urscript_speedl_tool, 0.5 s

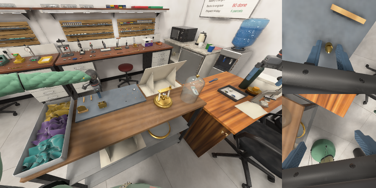R 659 281 429, 0 100 1, 89 0 -47, 110. L -378 572 631, 0 100 0, -53 0 85, 32. Base. Head 4 41. Camera 603, 0 66 75, 100 0 0

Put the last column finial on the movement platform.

speedl(in_tool([0.000, 0.000, 0.000, 0.00, 0.00, 0.00]), a=5) # right
rq_move(0) # right
speedl(in_tool([0.000, 0.000, -0.006, 0.00, 0.00, 0.00]), a=5) # left
rq_move(236) # left
set_base([0.000, 0.000, 0.000])
set_head([0.00, 0.00])
